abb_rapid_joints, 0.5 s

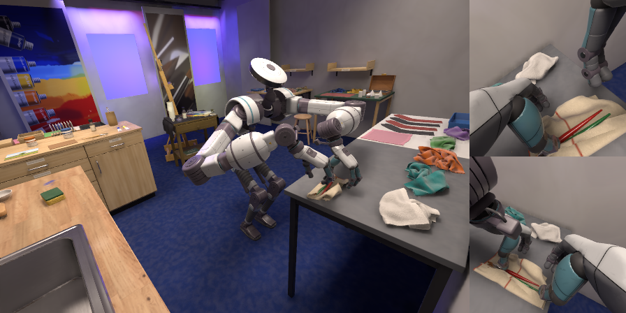R joints 77 65 -26 120 75 -74 38, 690 -286 913, -6 31 -95, 99 16 -1, 40, tips 22 28 153, 30 88 155, 6 88 155. L joints 124 16 -88 101 59 -91 86, 729 -147 848, -14 0 -99, -99 -3 14, 72, tips 22 -12 153, 30 -104 155, 5 -104 155. Torso joints 280. Base. Camera 1107 -1068 1407, -72 57 -41, 65 76 -8
T_ROB_R: MoveAbsJ [76.7,64.6,-25.7,119.6,74.5,-74.3,38.5], vmax, fine, tool0;
T_ROB_R: g_MoveTo 40.2;
T_ROB_R: Set_thumb [21.5,27.5,152.9];
T_ROB_R: Set_index [29.9,88.0,154.8];
T_ROB_R: Set_middle [5.6,88.2,154.6];
T_ROB_L: MoveAbsJ [123.8,15.7,-87.6,100.7,59.0,-90.7,86.0], vmax, fine, tool0;
T_ROB_L: g_MoveTo 72.1;
T_ROB_L: Set_thumb [21.5,-11.7,153.4];
T_ROB_L: Set_index [29.7,-103.9,154.8];
T_ROB_L: Set_middle [5.4,-104.4,154.8];
Set_torso [279.5];
Set_base [0.0,0.0,0.0];

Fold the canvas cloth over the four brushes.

T_ROB_R: g_MoveTo 40.7;
T_ROB_R: Set_thumb [21.7,27.9,153.6];
T_ROB_R: Set_index [29.8,88.1,155.1];
T_ROB_R: Set_middle [5.4,88.3,153.8];
T_ROB_L: MoveAbsJ [123.9,15.4,-85.9,98.7,62.9,-91.6,83.8], vmax, fine, tool0;
T_ROB_L: g_MoveTo 71.8;
T_ROB_L: Set_thumb [21.6,-11.8,153.4];
T_ROB_L: Set_index [29.7,-104.4,154.9];
T_ROB_L: Set_middle [5.4,-104.5,154.7];
